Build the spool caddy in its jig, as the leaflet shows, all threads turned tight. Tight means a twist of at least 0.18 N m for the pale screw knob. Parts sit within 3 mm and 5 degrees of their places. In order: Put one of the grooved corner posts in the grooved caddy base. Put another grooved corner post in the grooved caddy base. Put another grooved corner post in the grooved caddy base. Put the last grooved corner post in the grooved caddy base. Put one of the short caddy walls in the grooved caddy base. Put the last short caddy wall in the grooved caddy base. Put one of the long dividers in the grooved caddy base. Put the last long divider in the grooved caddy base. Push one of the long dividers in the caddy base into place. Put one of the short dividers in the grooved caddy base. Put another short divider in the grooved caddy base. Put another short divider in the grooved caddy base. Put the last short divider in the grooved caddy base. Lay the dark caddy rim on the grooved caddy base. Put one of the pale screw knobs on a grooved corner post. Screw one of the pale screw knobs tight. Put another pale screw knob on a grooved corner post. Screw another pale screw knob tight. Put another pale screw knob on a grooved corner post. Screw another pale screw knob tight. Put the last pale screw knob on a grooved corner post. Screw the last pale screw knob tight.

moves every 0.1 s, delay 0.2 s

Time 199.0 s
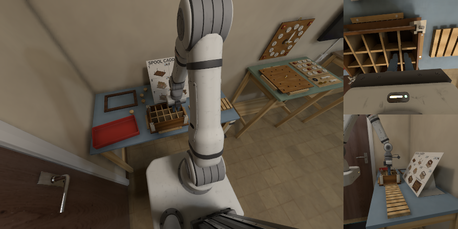C556 R506665370500600499597500526018e517526322

R481494491500490500500
R475498488500486500500
R470500485500483500500
R468500484499481500500
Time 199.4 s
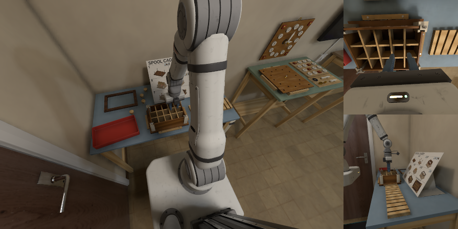C556 R500660367500600500592500538041e514524318

R466500483499480500500
R465500484500480501500
R465500486500481501500
R465500490500481501500
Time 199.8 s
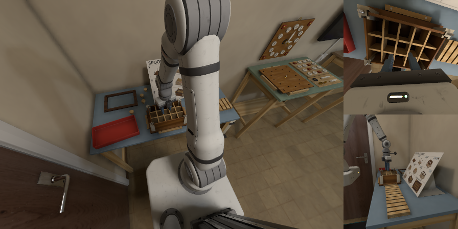C556 R488660361501600499581500559041e508524315

R463501495500481500500
R462501498500480500500
R460500502500480500500
R460500507500480501500
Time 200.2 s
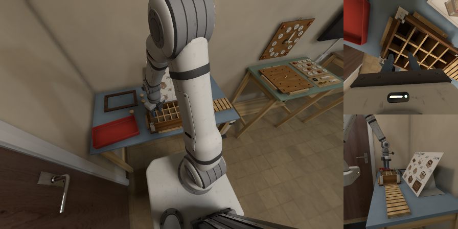C556 R472660358501600500559500581041e501525314

R459500511499481501500
R457500516499481501500
R456500520500481500500
R455500524500481500500
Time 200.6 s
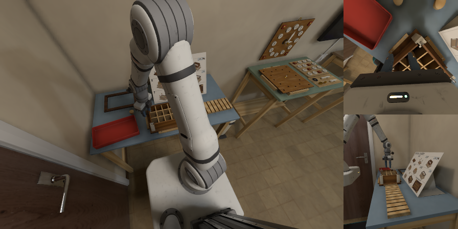C556 R455660362501600499535501594041e492530317

R454500528500481501500
R454500532500481501500
R454500533500481501500
R455500532501481500500
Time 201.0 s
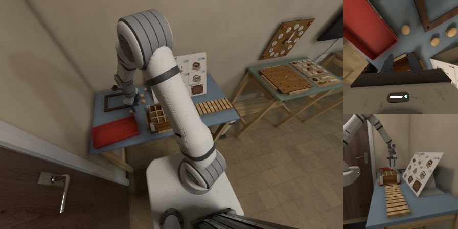C556 R439660371501600499512501599041e482539323

R458501529501482500500
R462503526500484501500
R469510522500487501500
R476518518500490501500
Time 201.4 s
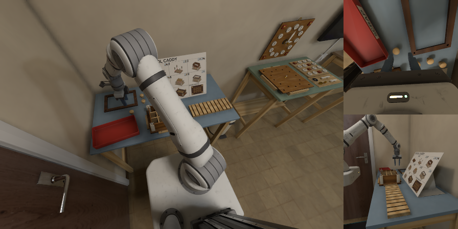C556 R421661384501600499486501599041e473551330

R485528511
R493534505501498500500
R499533501501499500500
R500526500
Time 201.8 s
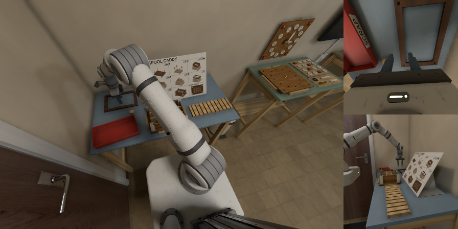C556 R412669390501600499474501597041e467562335

R501516500
R500508500
hold
hold
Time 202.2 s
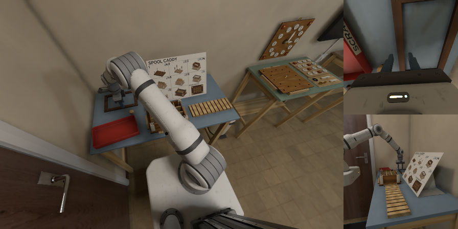C556 R412679390501600499473501596041e465566337

hold
R501506500
R501512499
R501516499500501500500
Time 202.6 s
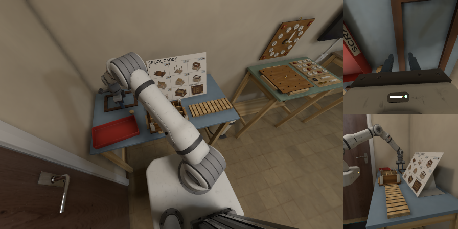C556 R412680390501600500473501596041e465567337

R500513500
R500508500
hold
hold
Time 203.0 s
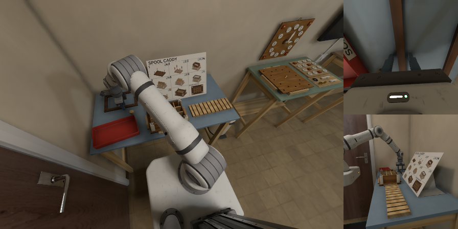C556 R412685390501600500474501597041e464570338

R500499500500500500460
hold
hold
hold
hold
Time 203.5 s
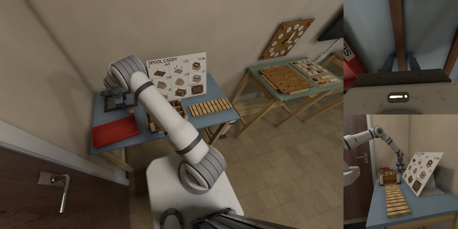C556 R412685390501600500474501597031e464570338

hold
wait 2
R500491500
R500481500
R500466500
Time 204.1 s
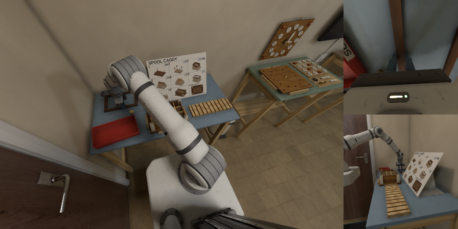C556 R412684390501600499474501597022e464569338

R501457499
R504452497
R510456493
R519465487
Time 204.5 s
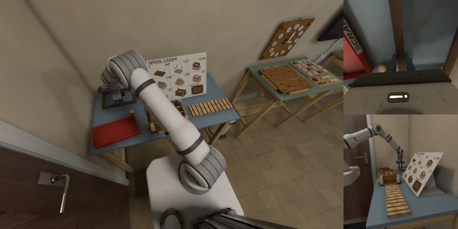C556 R413669390501600500474501597022e468560334

R528475480
R536484475
R540491471
R543495469
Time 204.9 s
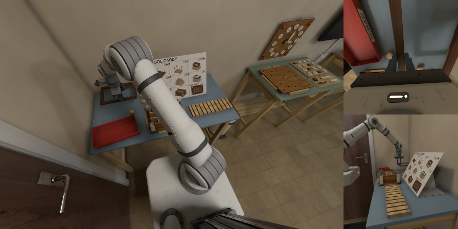C556 R421658384500600500474500597022e476546328

R544495468
R546495468
R546495468
R547495470
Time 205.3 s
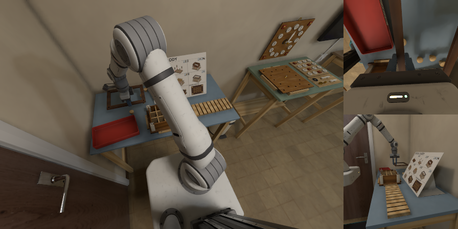C556 R438656371500600500474500597022e486534319

R548494473
R550494476
R551494479
R553494483
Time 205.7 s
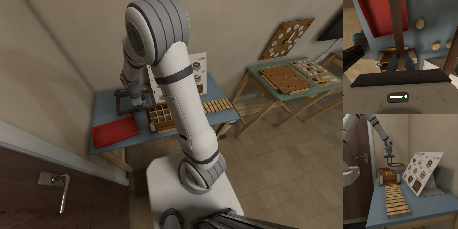C556 R458654360500600500474500597022e498525311

R554494487
R555493490
R553493492
R548494494
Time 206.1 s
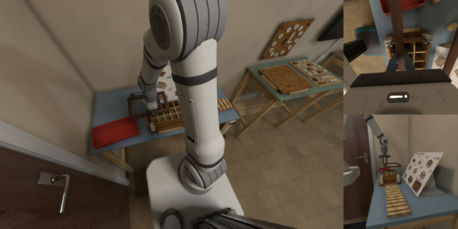C556 R479652353500600499474501597022e510519304

R541496495
R530501497
R520507498
R510513500
